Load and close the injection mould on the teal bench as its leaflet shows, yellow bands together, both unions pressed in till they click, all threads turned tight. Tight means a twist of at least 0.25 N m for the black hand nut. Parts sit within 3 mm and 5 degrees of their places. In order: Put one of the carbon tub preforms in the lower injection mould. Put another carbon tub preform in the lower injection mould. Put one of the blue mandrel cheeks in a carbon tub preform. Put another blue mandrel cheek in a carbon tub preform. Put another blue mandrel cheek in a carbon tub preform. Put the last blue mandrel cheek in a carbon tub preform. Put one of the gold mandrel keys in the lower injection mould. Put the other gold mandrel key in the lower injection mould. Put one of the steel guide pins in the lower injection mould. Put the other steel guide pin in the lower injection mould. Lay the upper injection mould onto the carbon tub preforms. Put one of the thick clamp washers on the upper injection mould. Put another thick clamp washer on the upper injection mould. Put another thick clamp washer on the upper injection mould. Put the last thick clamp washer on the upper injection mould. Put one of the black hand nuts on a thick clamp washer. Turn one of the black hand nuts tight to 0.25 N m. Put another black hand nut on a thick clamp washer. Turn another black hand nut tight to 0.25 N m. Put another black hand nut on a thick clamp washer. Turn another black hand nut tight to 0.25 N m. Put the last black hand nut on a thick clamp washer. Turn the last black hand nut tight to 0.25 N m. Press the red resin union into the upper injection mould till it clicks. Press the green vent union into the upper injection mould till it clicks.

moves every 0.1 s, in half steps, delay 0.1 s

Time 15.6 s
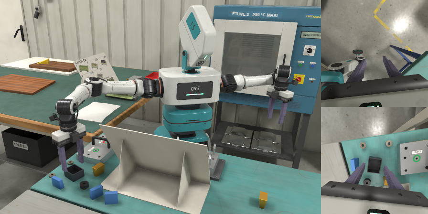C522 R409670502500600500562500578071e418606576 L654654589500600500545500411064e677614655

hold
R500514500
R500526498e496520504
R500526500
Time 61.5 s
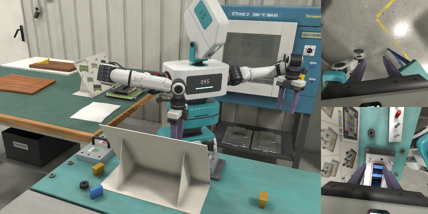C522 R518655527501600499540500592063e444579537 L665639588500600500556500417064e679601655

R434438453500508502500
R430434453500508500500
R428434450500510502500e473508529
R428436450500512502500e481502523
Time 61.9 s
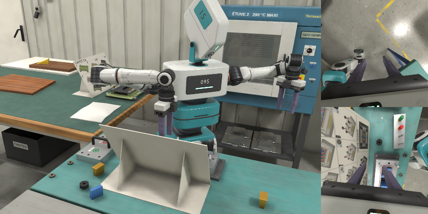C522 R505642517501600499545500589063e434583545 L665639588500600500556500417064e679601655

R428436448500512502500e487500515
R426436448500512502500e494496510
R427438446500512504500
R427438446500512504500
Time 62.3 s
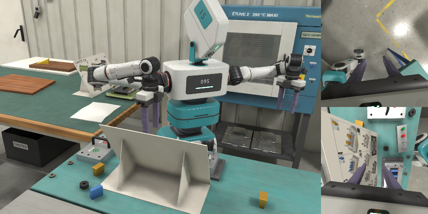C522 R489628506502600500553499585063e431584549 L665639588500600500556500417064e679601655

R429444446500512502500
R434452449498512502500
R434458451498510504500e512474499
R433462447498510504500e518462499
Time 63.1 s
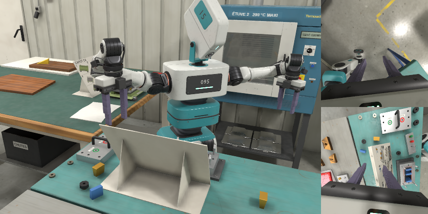C522 R457609483502600500566499575063e436575547 L665639588500600500556500417064e679601655

R437558441498510504500
R450582453498510502500
R466598466498510502500
R479606479498508502500
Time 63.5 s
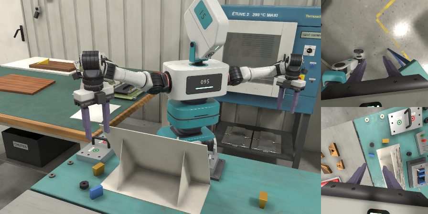C522 R444621471501600501572499569063e440578542 L665639588500600500556500417064e679601655

R491606488498506502500
R496604494498504502500
R500596498
R500584500
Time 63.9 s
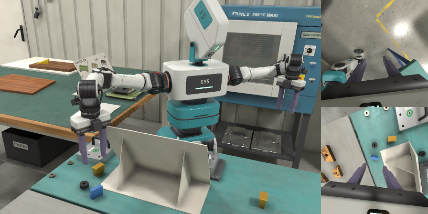C522 R441644468500600500575500566063e435587542 L665639588500600500556500417064e679601655

R500574500e488536503
R500572500
R500566500
R500552500
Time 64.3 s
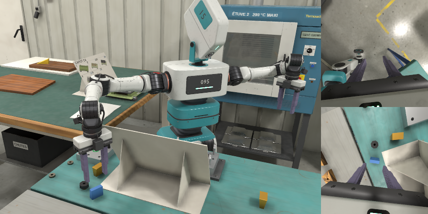C522 R441661468500600500575500566063e433594543 L665639588500600500556500417064e679601655

R500532500
R500512500
R500502500
hold
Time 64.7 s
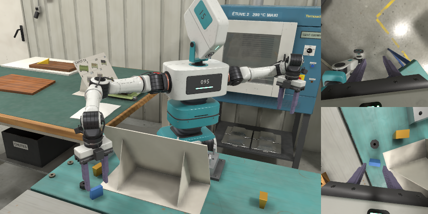C522 R441669468500600500575500566063e433596543 L665639588500600500556500417064e679601655

hold
R500514500500502500500
R500526500
R498526500
R500520500
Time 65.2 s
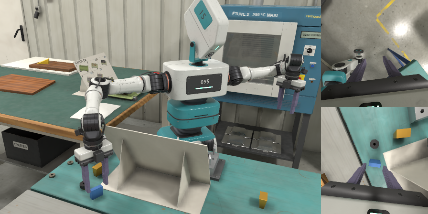C522 R441672468500600500576500565063e433597543 L665639588500600500556500417064e679601655

R500512500
hold
R500500500
hold
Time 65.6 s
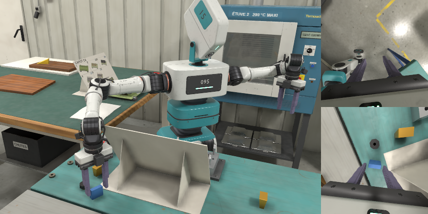C522 R441674468500600500576500565063e433598542 L665639588500600500556500417064e679601655

R500498500500500500473
hold
R500500500
hold
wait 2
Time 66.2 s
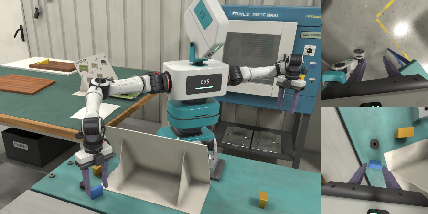C522 R441674468500600500576500565049e433598543 L665639588500600500556500417064e679601655

R500498500
R500484500
R500466500
R500448500
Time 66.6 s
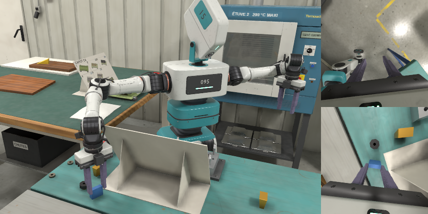C522 R441673468500600500576500565047e433597543 L665639588500600500556500417064e679601655

R500434500
R500426500
R500426500
R500426500
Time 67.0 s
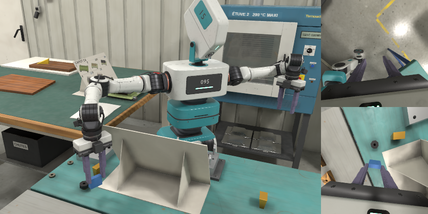C522 R441660468500600499576500565047e432595543 L665639588500600500556500417064e679601655

R500422500500498500500e510470496
R500410500500486500500
R502400502500472500500
R506394504500460502500
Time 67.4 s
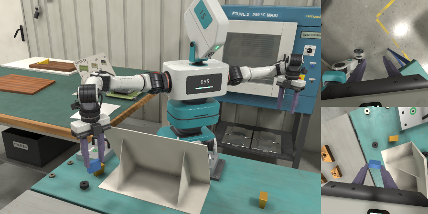C522 R440642468501600499573500568047e435589542 L665639588500600500556500417064e679601655

R510392506500452502500
R521396515500444502500
R535404524498438502500
R552420537498432504500e505460516
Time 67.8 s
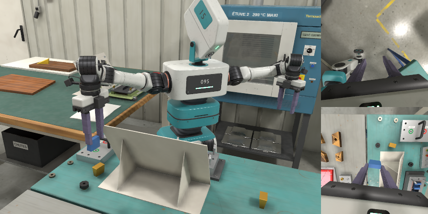C522 R443619470500600499544501590047e440580540 L665639588500600500556500417064e679601655

R566440547500430504500e497458528
R575464554500430502500e489472529
R578486552500432502500e485490523
R574504548502434502500e487504511
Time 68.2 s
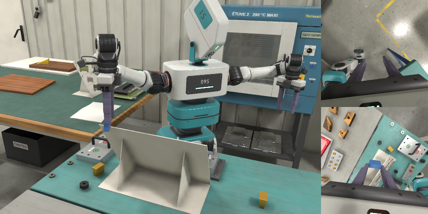C522 R457605479498600496493504600047e439573546 L665639588500600500556500417064e679601655

R570512541502438500500e490506506
R562518537502444500500
R556520535502448500500
R562526535502442502500
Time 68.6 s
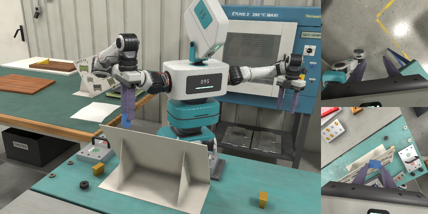C522 R471607489498600495449503586047e436573548 L665639588500600500556500417064e679601655

R572530538500432502500
R578534542500426504500e504502496
R578536544500426504500e508496494
R578538542502426504500e513496489
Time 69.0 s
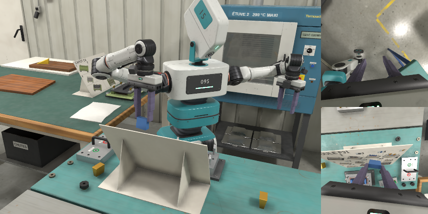C522 R486613497497600494414501551047e437575547 L665639588500600501556500417064e679601655

R578542540502424504500e517496483
R580544540502424504500e523494479
R580546542500424504500e527490477
R582548544500426504500
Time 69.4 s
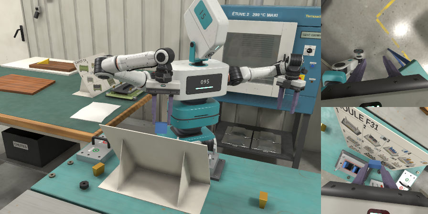C522 R503622506497600493400496496047e441573543 L665639588500600500556500417064e679601655

R584548544502426504500
R586552544502428506500
R586554544502432506500e564486463
R582560542500438504500e568490465
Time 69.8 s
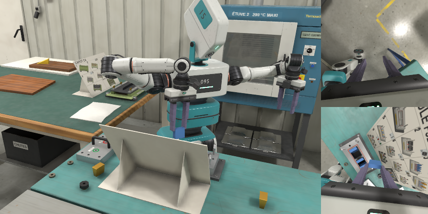C522 R521633515496600491418492443047e451571536 L665639588500600500556500417064e679601655

R574566538500444504500e568500463
R561574529502452502500e562512465
R545574520502460502500e550518470
R525562511500474500500
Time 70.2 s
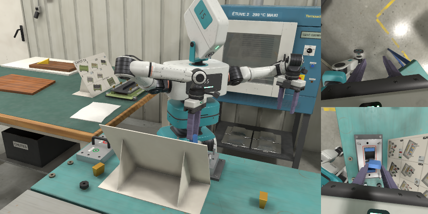C522 R537648524496599490450489414047e466570528 L665639588500600500556500417064e679601655

R510544504500486500500
R502522502500494500500
R502506500
hold
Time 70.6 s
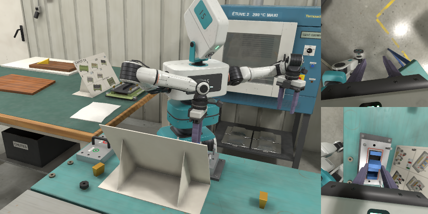C522 R541658525496599490463489408047e470574525 L665639588500600500556500417064e679601655

hold
R500506500
R500510500
R500508502
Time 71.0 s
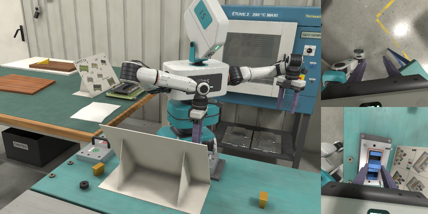C522 R541658525496599490463489408047e470574525 L665639588500600500556500417064e679601655

R502504502
R502504502
R500508500502500498500
R498512496512500495500
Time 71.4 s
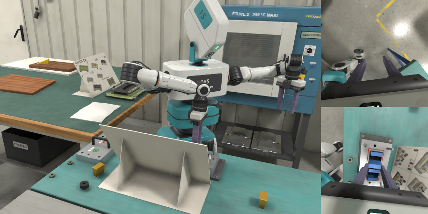C522 R541660526496599490463489408047e471575524 L665639588500600500556500417064e679601655

R496514494520500493500
R496520496514500495500
R498524498
R498522500
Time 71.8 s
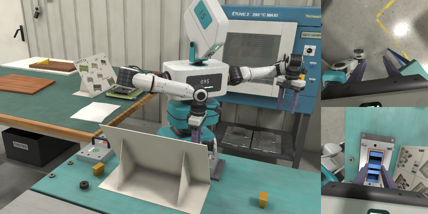C522 R540663525500600501462501407047e467580523 L665639588500600500556500417064e679601655

R500518502
R500512500
hold
hold
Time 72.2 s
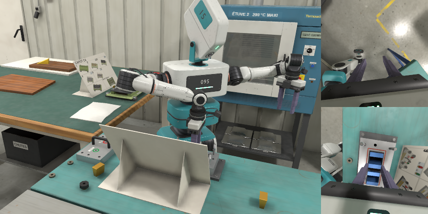C522 R540667525500600500463500407047e467582523 L665639588500600500556500417064e679601655

R500500500500502500510
hold
R500500500500500500500
hold
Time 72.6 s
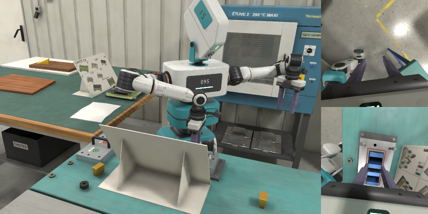C522 R540667525500600500462500408047e467582523 L665639588500600500556500417064e679601655

hold
hold
R500498500
R500488500e500488504
R498474502
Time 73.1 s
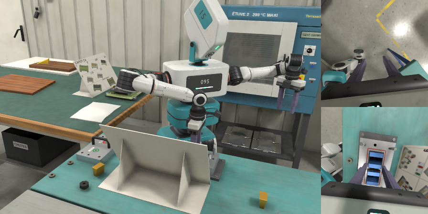C522 R540667525500600500462500407057e467582523 L665639588500600500556500417064e679601655

R495462512
R493454526
R488444537
R484438549
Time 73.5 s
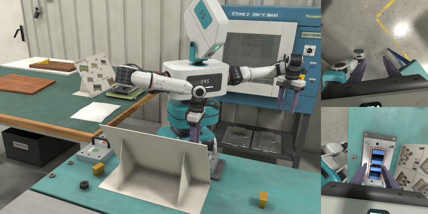C522 R539658529500600500462500407057e465578525 L665639588500600500556500417064e679601655

R483440551e483466523
R484448547
R488464537
R491480528
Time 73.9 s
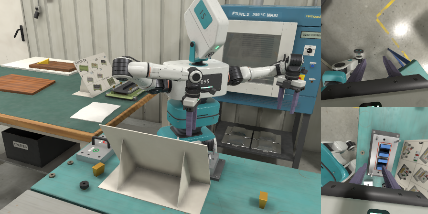C522 R536646539500600499462500408057e461571530 L665639588500600500556500417064e679601655

R495492516
R500498504500500500500
R500500500
R500500500
hold
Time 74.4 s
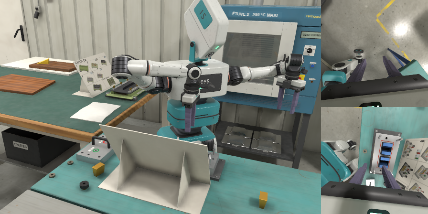C522 R535644542500600500462500408057e460570531 L665639588500600500556500417064e679601655

B497500494
B491500483
B485500470
L498498500 B479501458
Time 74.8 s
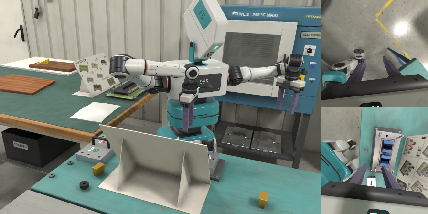C522 R531644544500600500459500409057e458570534 L663640586500600501554501416064e679601654

R498500502 B474501448
B470502440
L498500502 B467502434
B465502428
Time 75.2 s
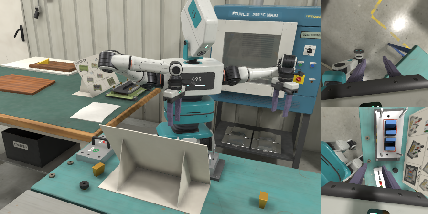C522 R515644559500600500444500417057e442570558 L651639578500600501539501408064e679601643

R498500500 L500500500 B463503424
R498500500 B462503423
L500500500 B463503425
B464502428
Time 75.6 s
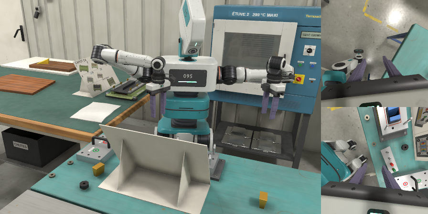C522 R496644583500600500427500432057e425570599 L633639571500600501517501401064e676600628

B467502433
B470502440
L502500500 B475502448
R502500498 B480501458
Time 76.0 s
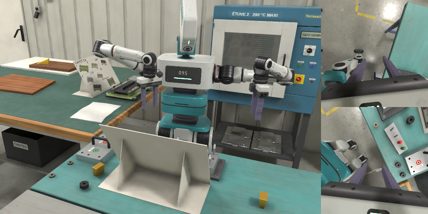C522 R485644607500600499415500447057e419570638 L617639568500600501497501400064e670600615

B485500469
B491500481
L502500500 B497500491
R502500496 B504500490
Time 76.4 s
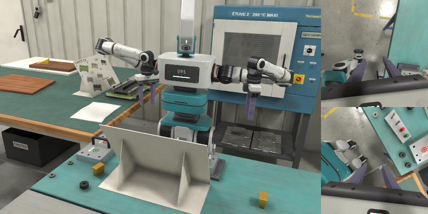C522 R482644618500600499411500455057e419570657 L610639567500600500489500401064e666601609

B512499477
R498500500 B520499460
L494500498 B526499446
L496502498 B530499437
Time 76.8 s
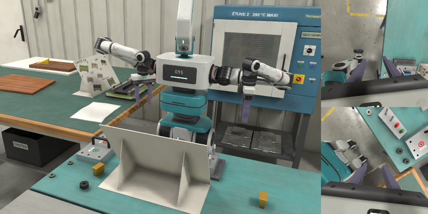C522 R475644617500600499407500463057e416570661 L599639556500600500480500402064e659601597

B532498432
B532498432
R498502502 B531498435
B528498442
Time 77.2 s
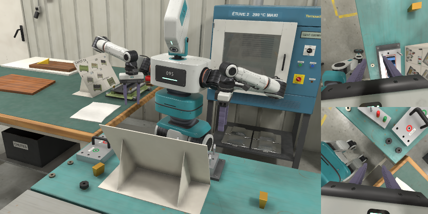C522 R459644620500600499402500482057e410570675 L567640535500600500461501408064e636601563

R500500500 B522499453
B515499467
L504498502 B508500483
R504498500 B502500490
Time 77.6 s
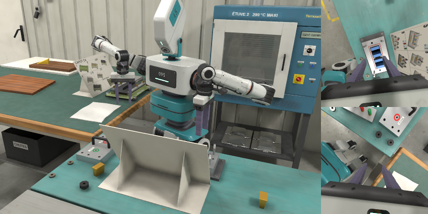C522 R448644623500600500400500495057e407570685 L545640525501600501449501414064e614601541

L504500500 B499500481
L500500500 B499500463
B500500448
R496502502 B501500442
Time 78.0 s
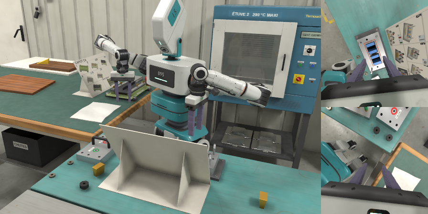C522 R447644629500600500400500503057e409570692 L536639524500600500442500418064e606601536

B501500444
B500500454
B500500471
R502500498 L502500500
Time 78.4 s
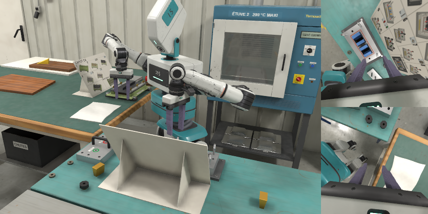C522 R444644642500600499402500518057e418570712 L516639524501600500431501428064e586601524

hold
L502500498
hold
hold
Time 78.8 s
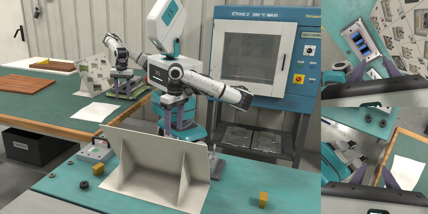C522 R445644642500600500402500519057e419570713 L515639524500600500430500428064e584601523

hold
hold
L517498489
L531496478500498500500
L529498475500496500500
